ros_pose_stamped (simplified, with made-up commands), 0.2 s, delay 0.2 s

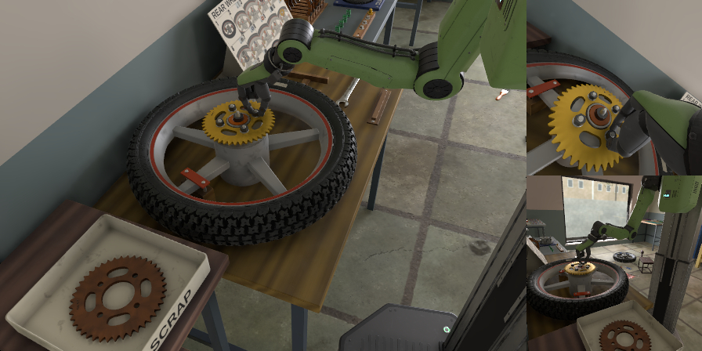R 512 -279 174, -1 -3 -100, 94 -35 0, 4, tips 14 33 124, 17 60 125, 7 45 62, -10 43 56. Base. Camera 287 535 777, 19 -69 -70, -98 -21 -6
pose: {position: {x: 0.5124, y: -0.2789, z: 0.1736}, orientation: {x: 0.820, y: 0.572, z: -0.011, w: 0.009}}
gripper: {position: 0.0037}
thumb: {thumb_x: 0.0136, thumb_y: 0.0335, thumb_z: 0.1237}
index: {index_x: 0.0168, index_y: 0.0596, index_z: 0.1250}
middle: {middle_x: 0.0066, middle_y: 0.0447, middle_z: 0.0625}
ring: {ring_x: -0.0100, ring_y: 0.0431, ring_z: 0.0555}
base: {forward: 0.0000, left: 0.0000, turn_left: 0.000}

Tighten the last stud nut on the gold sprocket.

pose: {position: {x: 0.5124, y: -0.2798, z: 0.1733}, orientation: {x: 0.860, y: 0.509, z: 0.032, w: -0.019}}
gripper: {position: 0.0000}
thumb: {thumb_x: 0.0204, thumb_y: 0.0575, thumb_z: 0.1137}
index: {index_x: 0.0197, index_y: 0.0373, index_z: 0.1157}
middle: {middle_x: 0.0066, middle_y: 0.0446, middle_z: 0.0623}
ring: {ring_x: -0.0100, ring_y: 0.0423, ring_z: 0.0561}
